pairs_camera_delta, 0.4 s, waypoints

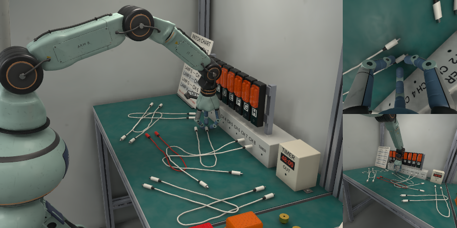R 145 43 1531, 2 83 56, 85 -31 43, 24, tips 0 -20 147, 17 10 146, -17 10 146. Base. Camera 681, -2 -92 -40

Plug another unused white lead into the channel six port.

position x=-1 y=+10 z=+6 rotation rx=-0.3 ry=-0.2 rz=+0.4 grip=+1 thumb thumb_x=+0 thumb_y=+0 thumb_z=+0 index index_x=+0 index_y=+0 index_z=+0 middle middle_x=+0 middle_y=+0 middle_z=+0 | base forward=+0 left=+0 turn_left=+0.0
